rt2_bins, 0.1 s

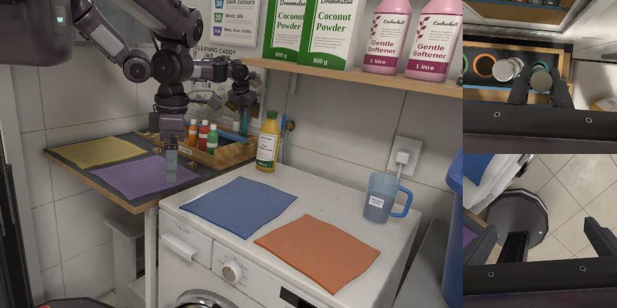R 384 -222 1044, 0 0 -100, 0 -100 0, 110. L 699 382 1004, 29 24 -93, 64 -77 0, 23. Base. Camera 367 -879 1321, 21 91 -35, 98 -19 8

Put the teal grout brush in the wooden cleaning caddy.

0 128 128 128 128 128 128 0 128 128 126 128 128 128 208 128 128 128
